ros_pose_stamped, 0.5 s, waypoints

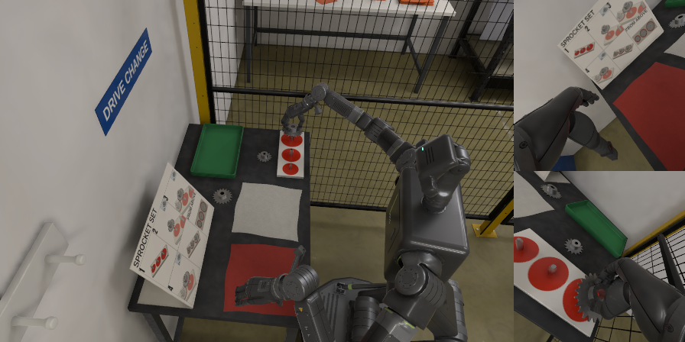R 490 -564 941, 0 0 -100, 96 28 0, 32, tips 16 22 124, 21 67 125, 4 72 126, -13 65 122, -28 66 109. L 426 305 1030, 0 0 -100, -100 0 0, 96, tips 15 12 123, 21 -106 124, 4 -106 125, -13 -107 122, -28 -104 102. Base. Camera 336 728 2073, 16 -65 -75, -97 -26 1
right_pose: {position: {x: 0.4900, y: -0.5645, z: 0.9409}, orientation: {x: -0.601, y: -0.799, z: -0.001, w: 0.001}}
right_gripper: {position: 0.0323}
right_thumb: {thumb_x: 0.0157, thumb_y: 0.0223, thumb_z: 0.1242}
right_index: {index_x: 0.0208, index_y: 0.0668, index_z: 0.1250}
right_middle: {middle_x: 0.0042, middle_y: 0.0724, middle_z: 0.1256}
right_ring: {ring_x: -0.0128, ring_y: 0.0653, ring_z: 0.1219}
right_little: {little_x: -0.0277, little_y: 0.0661, little_z: 0.1094}
left_pose: {position: {x: 0.4258, y: 0.3048, z: 1.0295}, orientation: {x: 0.707, y: -0.707, z: 0.002, w: 0.001}}
left_gripper: {position: 0.0960}
left_thumb: {thumb_x: 0.0150, thumb_y: 0.0120, thumb_z: 0.1231}
left_index: {index_x: 0.0211, index_y: -0.1057, index_z: 0.1242}
left_middle: {middle_x: 0.0040, middle_y: -0.1062, middle_z: 0.1253}
left_ring: {ring_x: -0.0126, ring_y: -0.1069, ring_z: 0.1215}
left_little: {little_x: -0.0282, little_y: -0.1044, little_z: 0.1022}
base: {forward: 0.0000, left: 0.0000, turn_left: 0.000}

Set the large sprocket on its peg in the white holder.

right_pose: {position: {x: 0.4934, y: -0.5698, z: 0.9369}, orientation: {x: -0.602, y: -0.799, z: 0.000, w: 0.003}}
right_gripper: {position: 0.0174}
right_thumb: {thumb_x: 0.0145, thumb_y: 0.0498, thumb_z: 0.1152}
right_index: {index_x: 0.0200, index_y: 0.0534, index_z: 0.1210}
right_middle: {middle_x: 0.0042, middle_y: 0.0617, middle_z: 0.1227}
right_ring: {ring_x: -0.0117, ring_y: 0.0595, ring_z: 0.1200}
right_little: {little_x: -0.0275, little_y: 0.0669, little_z: 0.1093}
left_pose: {position: {x: 0.4292, y: 0.2995, z: 1.0295}, orientation: {x: 0.707, y: -0.707, z: -0.002, w: -0.001}}
